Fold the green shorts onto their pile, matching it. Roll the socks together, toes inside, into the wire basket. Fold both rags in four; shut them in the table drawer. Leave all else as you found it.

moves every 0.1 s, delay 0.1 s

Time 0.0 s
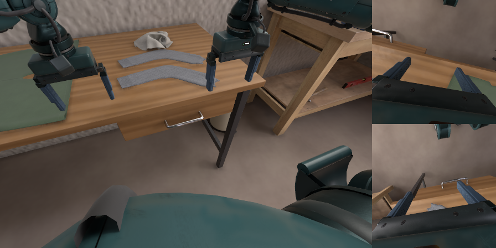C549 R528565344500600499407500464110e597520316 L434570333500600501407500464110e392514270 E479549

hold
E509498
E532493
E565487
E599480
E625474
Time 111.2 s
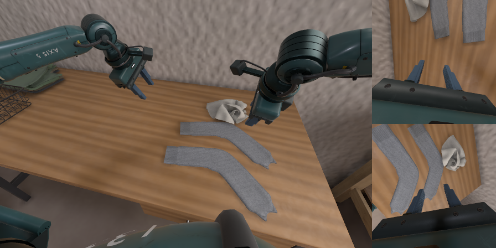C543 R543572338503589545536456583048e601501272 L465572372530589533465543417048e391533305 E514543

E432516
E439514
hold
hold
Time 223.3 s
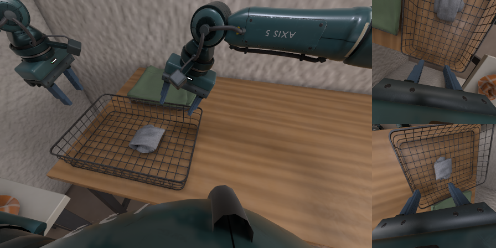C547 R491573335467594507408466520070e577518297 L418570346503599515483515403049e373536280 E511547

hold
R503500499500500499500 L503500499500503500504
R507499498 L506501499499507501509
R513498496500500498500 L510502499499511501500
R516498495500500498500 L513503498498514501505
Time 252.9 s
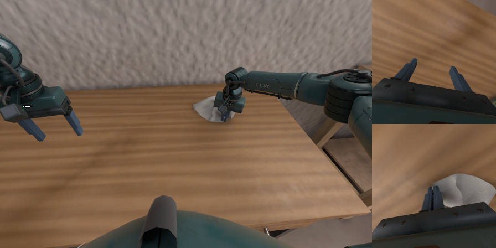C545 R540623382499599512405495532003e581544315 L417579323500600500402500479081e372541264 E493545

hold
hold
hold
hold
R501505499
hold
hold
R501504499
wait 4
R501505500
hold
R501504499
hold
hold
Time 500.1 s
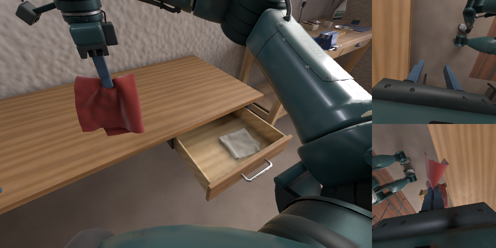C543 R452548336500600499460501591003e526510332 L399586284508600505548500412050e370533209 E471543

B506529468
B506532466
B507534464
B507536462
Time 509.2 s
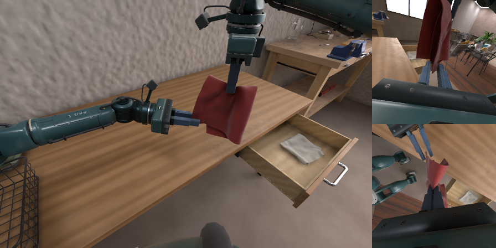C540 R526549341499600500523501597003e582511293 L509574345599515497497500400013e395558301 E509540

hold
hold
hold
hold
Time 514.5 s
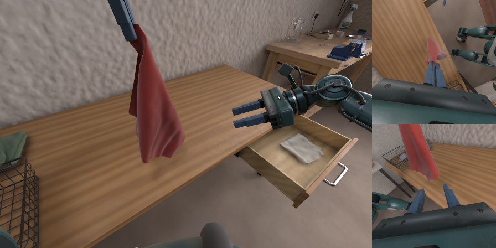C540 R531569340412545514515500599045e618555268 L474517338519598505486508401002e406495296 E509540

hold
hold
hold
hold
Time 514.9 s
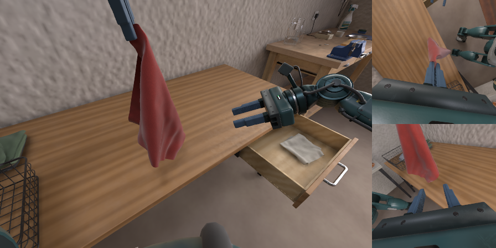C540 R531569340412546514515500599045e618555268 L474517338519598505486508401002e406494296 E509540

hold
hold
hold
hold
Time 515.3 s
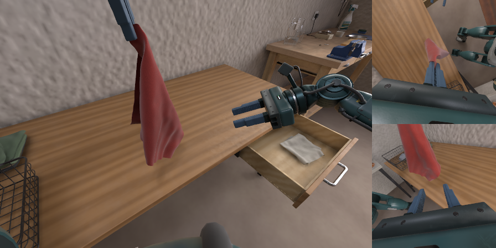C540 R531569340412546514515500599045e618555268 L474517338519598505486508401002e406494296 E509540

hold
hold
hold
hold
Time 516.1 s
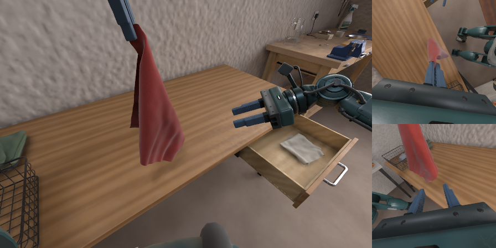C540 R531569340412546514515500599045e618555268 L474517338519598505486508401002e406494296 E509540

hold
hold
hold
hold
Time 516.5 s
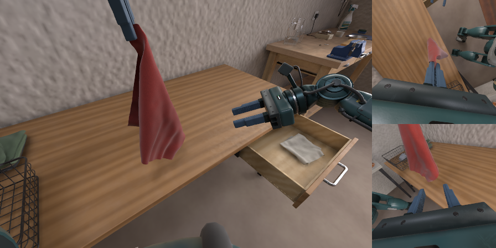C540 R531569340412546514515500599045e618555268 L474517338519598505486508401002e406494296 E509540

hold
hold
hold
hold
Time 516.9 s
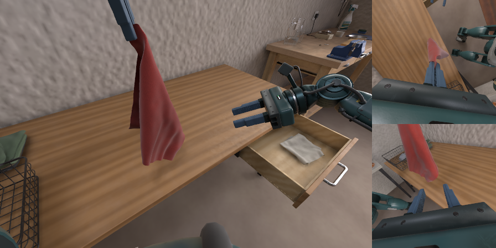C540 R531569340412546514515500599045e618555268 L474517338519598505486508401002e406494296 E509540

hold
hold
hold
hold
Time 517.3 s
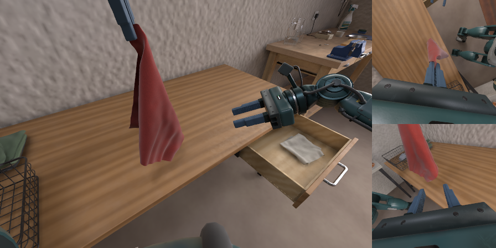C540 R531569340412546514515500599045e618555268 L474517338519598505486508401002e406494296 E509540

hold
hold
hold
hold
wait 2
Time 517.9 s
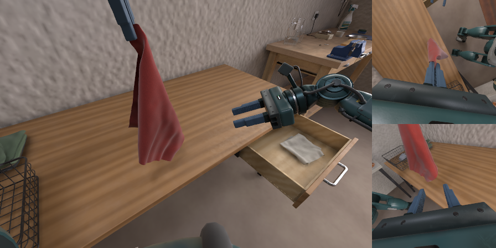C540 R531569340412546514515500599045e618555268 L474517338519598505486508401002e406494296 E509540

hold
hold
hold
hold
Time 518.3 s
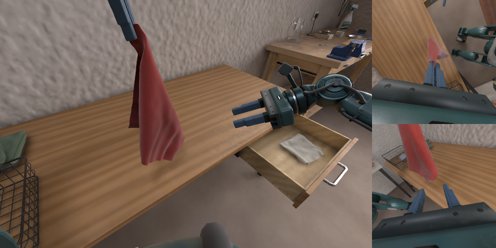C540 R531569340412546514515500599045e618555268 L474517338519598505486508401002e406494296 E509540

hold
hold
L500500500500497500500
L500500501499493500500
L501499501498488501500
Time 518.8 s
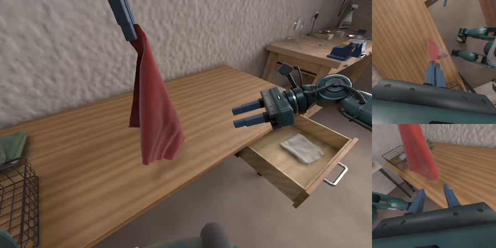C540 R531569340412546514515500599045e618555268 L474517338519598506489508401002e406494296 E509540

L501499501498484501500
L501499501498483500500
L500499501498483500500
L500499501498482500500
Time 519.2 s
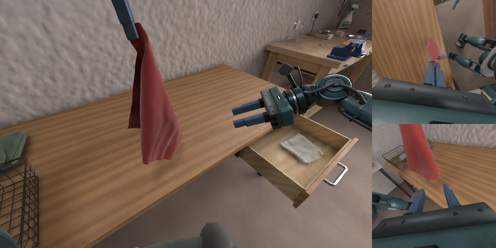C540 R531569340412546514515500599045e618555268 L474517338517598506511504401002e407493295 E509540

L501500501498482501500
L501500501498483501500
L501499501498483500500
L500499501498482500500
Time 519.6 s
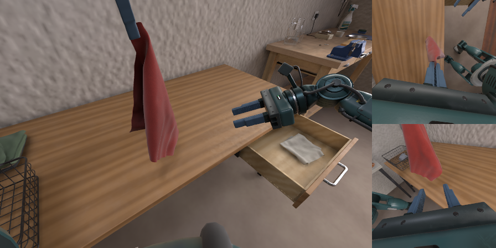C540 R531569340412546514515500599045e618555268 L474516339515599507536502407002e409491295 E509540

L500499501498482500500e504493496
L501499501497482500500
L501499501498483500500
L500500501498483501500
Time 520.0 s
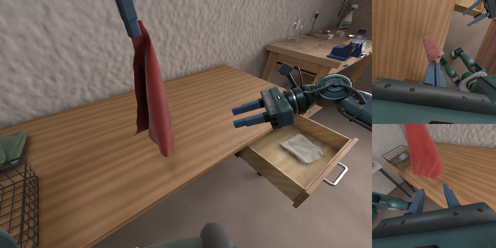C540 R531569340412546514515500599045e618555268 L475516339513599507559498419002e410489293 E509540

L500500501498483501500
L501499501497482500500
L501499501498482500500
L501499501498483500500
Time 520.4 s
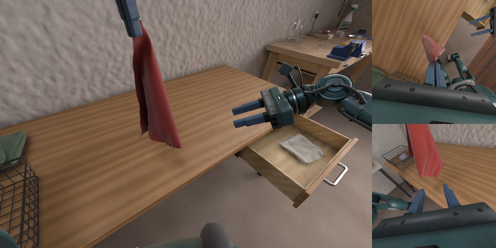C540 R531569340412546514515500599045e618555268 L475516340511599507578496437002e412487293 E509540

L500499501498483501500
L500500501497482501500
L501500501498482500500e505494496
L501500501498483500500
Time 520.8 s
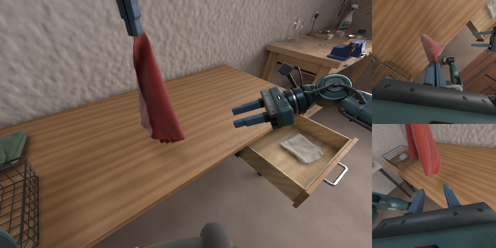C540 R531569340412546514515500599045e618555268 L475516340508600506591495459002e414486292 E509540

L501499501499483500500
L500499501499482500500
L500499501499482500500
L501499501499483500500
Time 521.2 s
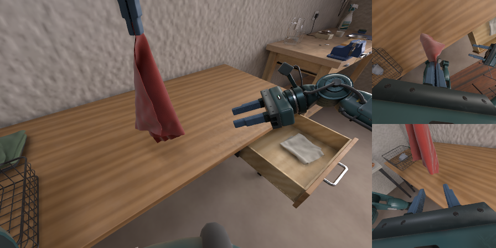C540 R531569340412546514515500599045e618555268 L475515340507600506598494483002e416484291 E509540

L501499501499483500500
L501499501499482499500
L500500501499482499500
L500500502499483500500
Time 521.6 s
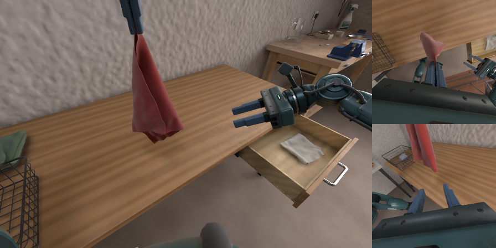C540 R531569340412546514515500599045e618555268 L476515341506600506599493509002e417482290 E509540

L501499502499483500500
L501499501499482500500e506493495
L501499500499482500500
L500499501499482500500
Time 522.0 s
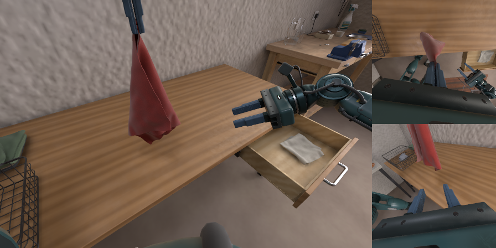C540 R531569340412546514515500599045e618555268 L476515341505600506594494534002e419481289 E509540

L501500501499483500500
L501500501499483500500
L500499501499482500500
L500499501499482500500
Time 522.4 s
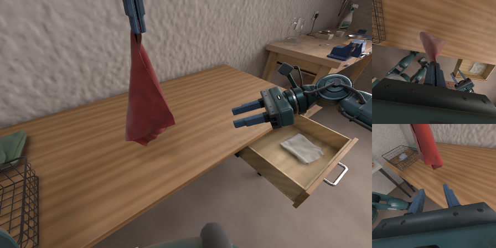C540 R531569340412546514515500599045e618555268 L476515342503600506582494556002e421479288 E509540

L501499501499482500500
L501500501499483500500
L500500501499483500500
L500500501500486500500
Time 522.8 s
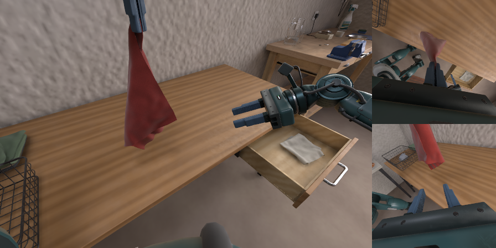C540 R531569340412546514515500599045e618555268 L476514342502600505565495576002e423478287 E509540

L500499501500490500500
L501500500500495500500
L500500500
L500500500
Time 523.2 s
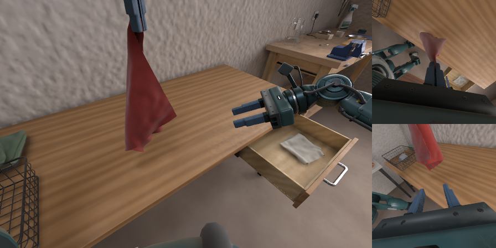C540 R531569340412546514515500599045e618555268 L476514342502600505555495583002e424477287 E509540

hold
hold
hold
hold
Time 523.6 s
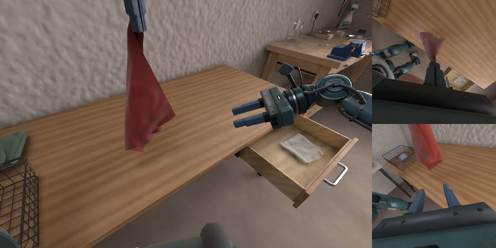C540 R531569340412546514515500599045e618555268 L476514343502600505556495583002e424477287 E509540

hold
hold
hold
hold
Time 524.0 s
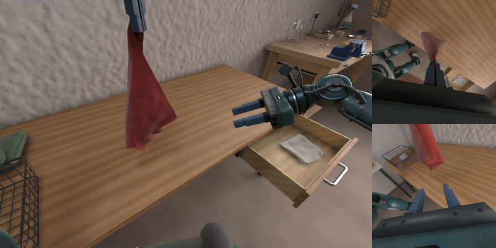C540 R531569340412546514515500599045e618555268 L476514343502600505556495583002e424477287 E509540

hold
hold
hold
hold
hold
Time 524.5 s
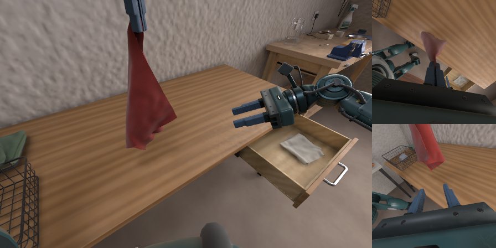C540 R531569340412546514515500599045e618555268 L476514343502600505556495583002e424477287 E509540

hold
hold
hold
hold
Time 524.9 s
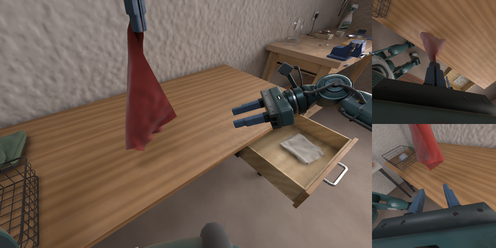C540 R531569340412546514515500599045e618555268 L476514343502600505556495583002e424477287 E509540

hold
hold
hold
hold
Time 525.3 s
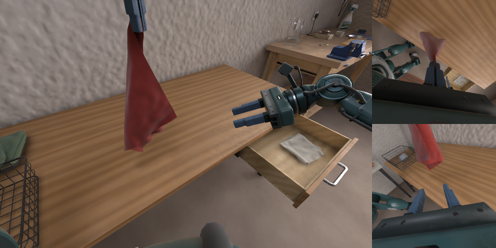C540 R531569340412546514515500599045e618555268 L476514343502600505556495583002e424477287 E509540

hold
hold
hold
hold
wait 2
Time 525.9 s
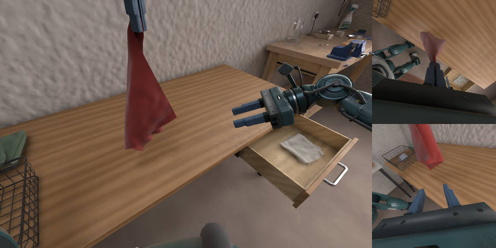C540 R531569340412546514515500599045e618555268 L476514343502600505556495583002e424477287 E509540

hold
hold
hold
hold
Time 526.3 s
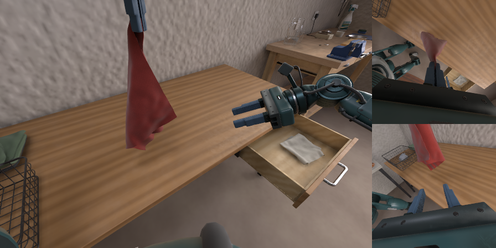C540 R531569340412546514515500599045e618555268 L476514343502600505556495583002e424477287 E509540

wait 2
R493499501500499501500
R486497502500498503500
R477496503500496504500e489502514
R472495504500496505497e486502517
R469494505500496505500
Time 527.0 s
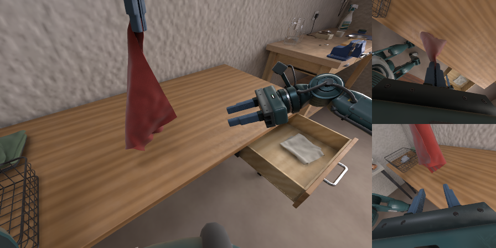C540 R526568341410543511512500599045e616556272 L476514343502600505556495583002e424477287 E509540

R468494505500496505500
R468494506501496505500
R470494505501496505500
R475495504500497505500
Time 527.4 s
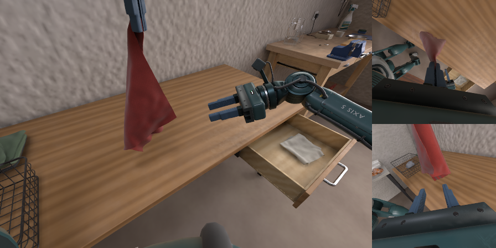C540 R513566343407536505506501600042e608558280 L476514343502600505556495583002e424477287 E509540

R482497503500498504500
R490498501
hold
R500500500
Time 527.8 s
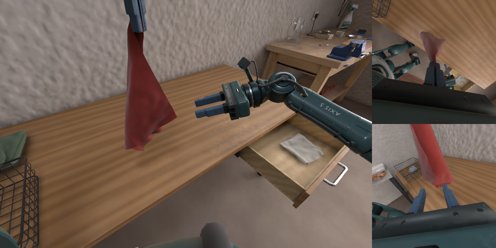C540 R505564344405531502503501600042e602560284 L476514343502600505556495583002e424477287 E509540

hold
hold
R500500500500499500500
hold
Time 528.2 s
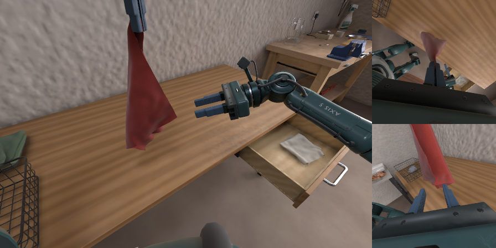C540 R505564344405531502503500600042e602560284 L476514343502600505556495583002e424477287 E509540

hold
R495501500
R488503500500500500496
R480505500
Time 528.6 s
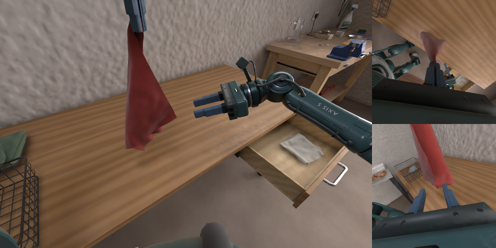C540 R503565344405531502502500600042e602560284 L476514343502600505556495583002e424477287 E509540

R476507500500500500493
R473508500
R474507500
R478505500
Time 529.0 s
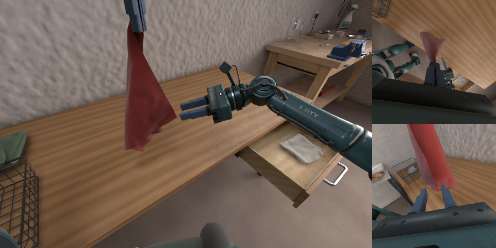C540 R493568344405531501502500600035e596561288 L476514343502600505556495583002e424477287 E509540

R485504500
R492502500
hold
hold
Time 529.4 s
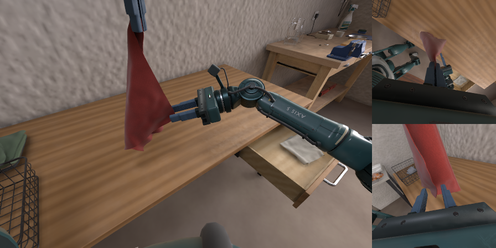C540 R487569344405531502502500600035e592562290 L476514343502600505556495583002e424477287 E509540

R500500500
hold
hold
R500500500500500500465
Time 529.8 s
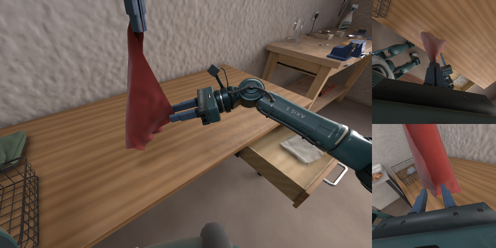C540 R487569344405531502502500600035e592562290 L476514343502600505556495583002e424477287 E509540

hold
hold
hold
hold
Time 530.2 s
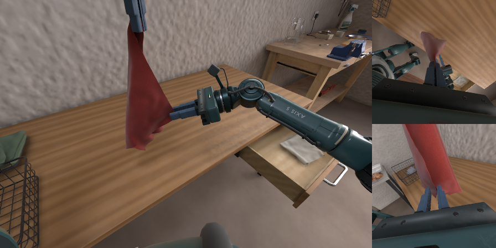C540 R487569344405531502502500600011e592562290 L476514343502600505556495583002e424477287 E509540

hold
hold
hold
hold
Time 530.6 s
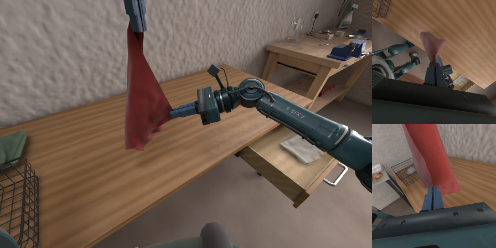C540 R487569344405531502502500600002e592562290 L476514343502600505556495583002e424477287 E509540

hold
hold
R500500500500500500538
hold
hold
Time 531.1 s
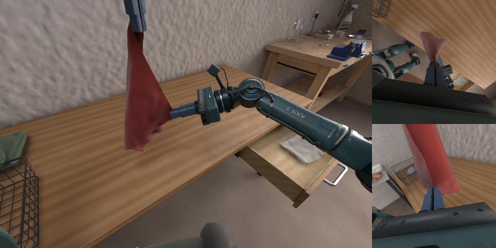C540 R487569344405531502502500600008e592562290 L476514343502600505556495583002e424477287 E509540

hold
hold
hold
hold
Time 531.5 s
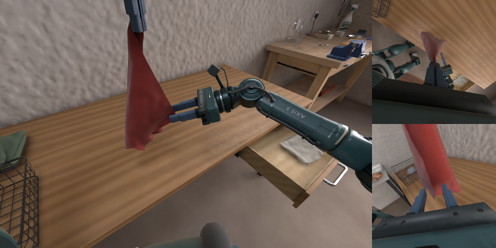C540 R487569344405531502502500600040e592562290 L476514343502600505556495583002e424477287 E509540

hold
hold
hold
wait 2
R501500500
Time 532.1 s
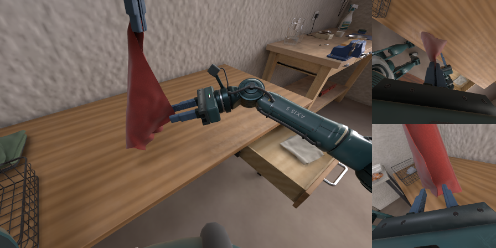C540 R487569344405531502502500600040e592562290 L476514343502600505556495583002e424477287 E509540

R507498500 L500500501500503500500
R514495500 L499500501500507500500
R523492500 L498500502500512501500
R527491500 L498500502500515501500
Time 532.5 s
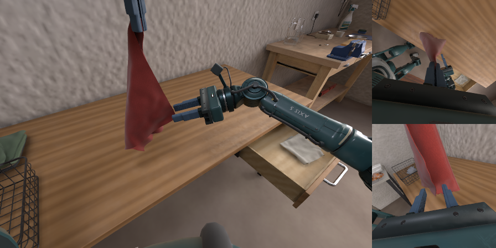C540 R490568344405531502502500600040e594561289 L476514343502600505560495580002e424477287 E509540

R524493499500501500500 L498500502500517501500
R517496497500502500500 L498500503501517502500
R512499495500503499500 L497500503501517502500
R511500495500504499500 L498500503502518503500
